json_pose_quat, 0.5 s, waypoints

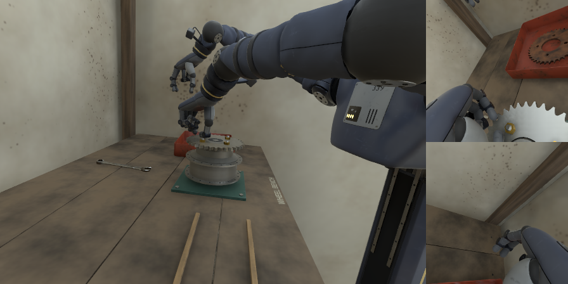R 595 -337 241, 0 0 -100, 80 -60 0, 61, tips 15 9 124, 24 84 125, 6 85 125, -10 40 66, -21 39 59. L 542 -72 115, 3 -4 -100, -59 81 -5, 7, tips 17 -31 106, 18 -63 107, 7 -44 74, -10 -40 66, -21 -39 60. Base. Camera 572 515 246, -12 -96 -23, -99 11 8
{"right": {"position": [0.595, -0.337, 0.241], "rotation": [0.001, -0.895, -0.446, 0.000], "gripper": 0.061, "thumb": [0.015, 0.009, 0.124], "index": [0.024, 0.084, 0.125], "middle": [0.006, 0.085, 0.125], "ring": [-0.010, 0.040, 0.066], "little": [-0.021, 0.039, 0.059]}, "left": {"position": [0.542, -0.072, 0.115], "rotation": [0.007, -0.308, 0.951, -0.024], "gripper": 0.007, "thumb": [0.017, -0.031, 0.106], "index": [0.018, -0.063, 0.107], "middle": [0.007, -0.044, 0.074], "ring": [-0.010, -0.040, 0.066], "little": [-0.021, -0.039, 0.060]}, "base": [0.000, 0.000, 0.000]}

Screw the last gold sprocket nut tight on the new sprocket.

{"right": {"gripper": 0.060, "index": [0.023, 0.085, 0.125], "little": [-0.021, 0.039, 0.060]}, "left": {"position": [0.529, -0.068, 0.116], "rotation": [0.007, -0.345, 0.939, -0.020], "index": [0.018, -0.063, 0.108], "ring": [-0.010, -0.041, 0.066]}}
